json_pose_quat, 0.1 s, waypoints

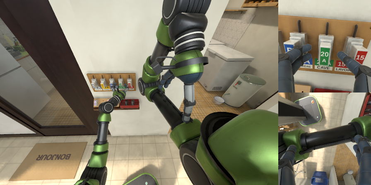R 258 -224 1312, 2 1 -100, 98 -19 1, 126, tips 0 -75 146, 12 74 147, -12 74 147. L 704 -143 1081, 94 -34 -1, -34 -94 -2, 58, tips 0 38 145, 12 -37 146, -12 -37 146. Base. Camera 111 -36 1530, 68 -31 -67, -41 -91 0
{"right": {"position": [0.258, -0.224, 1.312], "rotation": [0.000, -0.771, -0.637, -0.010], "gripper": 0.126, "thumb": [0.000, -0.075, 0.146], "index": [0.012, 0.074, 0.147], "middle": [-0.012, 0.074, 0.147]}, "left": {"position": [0.704, -0.143, 1.081], "rotation": [0.117, 0.697, -0.128, 0.695], "gripper": 0.058, "thumb": [0.000, 0.038, 0.145], "index": [0.012, -0.037, 0.146], "middle": [-0.012, -0.037, 0.146]}, "base": [0.000, 0.000, 0.000]}

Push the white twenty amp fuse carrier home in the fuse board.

{"right": {"position": [0.258, -0.224, 1.311], "rotation": [-0.001, -0.771, -0.637, -0.010]}, "left": {"position": [0.695, -0.139, 1.081], "gripper": 0.059, "thumb": [0.000, 0.039, 0.145], "index": [0.012, -0.038, 0.146], "middle": [-0.012, -0.038, 0.146]}}
